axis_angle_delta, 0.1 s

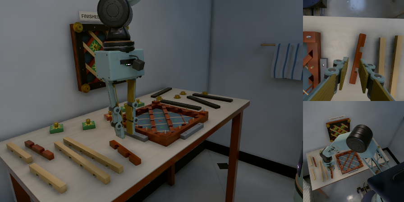R 565 473 85, -2 1 -100, 11 99 0, 28. Base. Camera 92 876 359, 64 -71 -29, -75 -66 -3

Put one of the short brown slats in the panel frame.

position: 0.0 0.5 -0.3; rotation: -0.03 0.35 0.93 13.2; gripper: 6.8
base: 0.0 0.0 0.0
